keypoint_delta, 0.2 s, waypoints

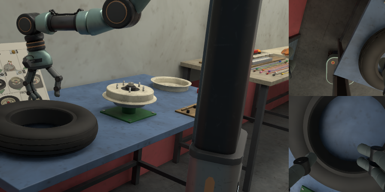R -299 370 1243, 23 97 -5, -95 24 22, 62, tips 0 -40 145, 12 39 146, -12 39 146. L -535 213 978, 0 100 0, 31 0 95, 126, tips 0 75 145, 12 -74 147, -12 -74 147. Base. Camera 528, 2 27 96, 100 -9 0

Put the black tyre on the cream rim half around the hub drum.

R501500500504499500496501502m500500500 L501500501 B500500500
